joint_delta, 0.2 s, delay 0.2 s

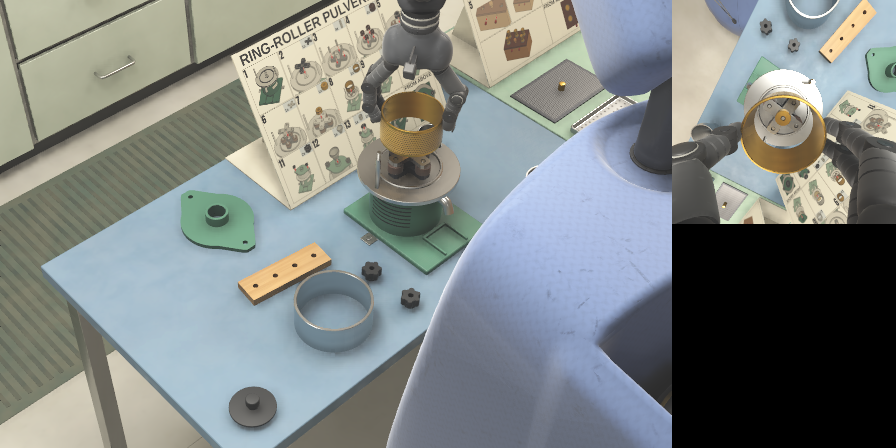R joints 107 47 -122 109 -69 4 111, 720 -321 239, 0 0 -100, 79 62 0, 98, tips 0 -62 177, 15 58 178, -15 58 178. Torso joints 830. Base. Camera -312 582 1360, 57 -41 -71, -58 -82 1

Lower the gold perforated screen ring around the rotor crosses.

R499500499502502498502485t500523499i500484499m500482499 T490 B500500500
